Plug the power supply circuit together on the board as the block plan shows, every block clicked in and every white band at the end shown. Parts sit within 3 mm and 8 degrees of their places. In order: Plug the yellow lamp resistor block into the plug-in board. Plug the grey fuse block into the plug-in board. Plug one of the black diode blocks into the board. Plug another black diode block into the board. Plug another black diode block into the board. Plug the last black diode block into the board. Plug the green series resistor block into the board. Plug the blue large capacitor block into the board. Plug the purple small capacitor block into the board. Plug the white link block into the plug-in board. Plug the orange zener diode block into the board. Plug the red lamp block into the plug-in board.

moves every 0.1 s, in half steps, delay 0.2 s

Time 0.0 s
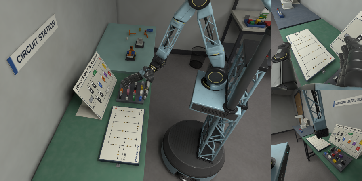C544 R507723480438541433426498567153t500408676i530590678m500590678r470590678e593587525

hold
Ri500503499r500503499
Ri500513494r500513494
Ri500520490r500520490
Ri500528483r500528483
Ri500522485r500522485
Ri500512491r500512491
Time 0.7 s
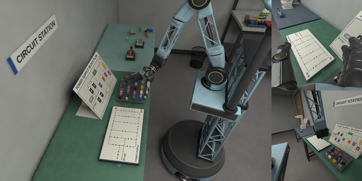C544 R507723480438541433426498567153t500408676i530606671m500590678r470606671e593587525

Ri500506495r500506495
Ri500503497r500503497
hold
R501500506t500504500m500497500
R503502514t500507500m500493500
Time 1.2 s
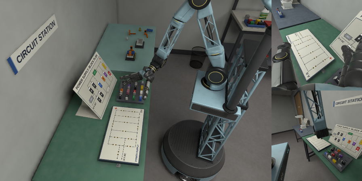C544 R507723480438541433426498567153t500407676i530623659m500590678r470623659e593587525

R506506527503498497500t500510500m500490500
R509508539507494494500t500510499m500490499
R512510551508490492500t500510499m500490499
R515512562512486491500t500508500m500490500
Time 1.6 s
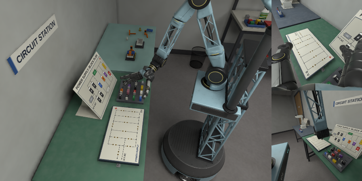C544 R508724483439542433425498567145t500414676i530621660m500583679r470621660e593587526

R516512568514486490500t500507500m500490500
R514510569514486490500t500506500m500489500
R514512567516486488500t500507500m500489500
R514514567516486488500t500507500m500488500
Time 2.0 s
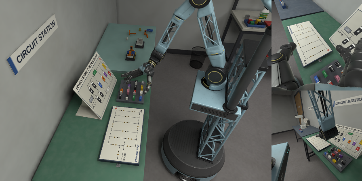C544 R511726495447551432420497560122t500425676i530621660m500570678r470621660e596586529

R514512567516486490500t500508500m500488500
R516512566517484492500t500508500m500488500
R516512566517484492500t500509500m500489500
R514514567517486492500t500509499m500489500
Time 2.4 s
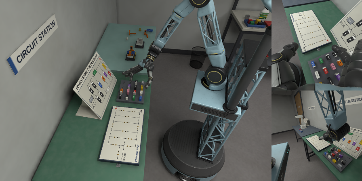C544 R515729509458561433414498551101t500432676i530621660m500556678r470621660e597586532

R514514567519486491500t500509499m500488500
R516514566519486491500t500509500m500488500
R515514564517486494500t500509500m500488500
R515516564517486494500t500510500m500488500
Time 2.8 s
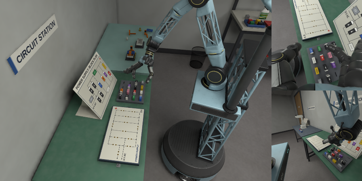C544 R518732523469571437409497541078t500442676i530621660m500543678r470621660e596587534

R515520564519484493500t500511500m500488500
R515522562519484495500t500512500m500495500
R514526560518486496500t500512500m500495500
R514530558518486496500t500512500m500497500
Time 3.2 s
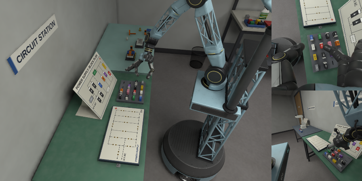C544 R522736536478579443405496531053t500452676i530621660m500528678r470621660e594589535

R513536554519486495500t500512500
R514542548520486497500t500512500e472516503
R510548535516488498500t500503499m500494498
R507548521512492499500t500512496i500501499m500479492r500501499
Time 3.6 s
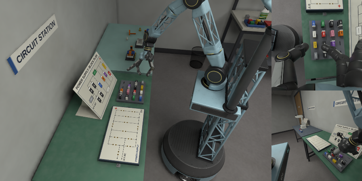C544 R525743549486586452402496521035t500466676i530621660m500523678r470621660e591591538

R504542509t500502500i500504496m500501500r500504496
R502530501504498499500t500503501i500504496m500506502r500504496
R500518498
R499508496
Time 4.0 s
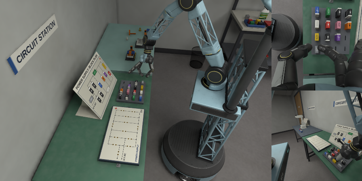C544 R527752555490590458401495514013t500475674i530620661m500511674r470620661e585595540

hold
hold
R500500498
R497508488
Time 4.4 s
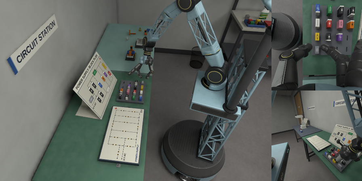C544 R527755554490590459401495513024t500475676i530620661m500522678r470620661e583596541

R493518477
R490532465
R488542460
R490550465500498500500
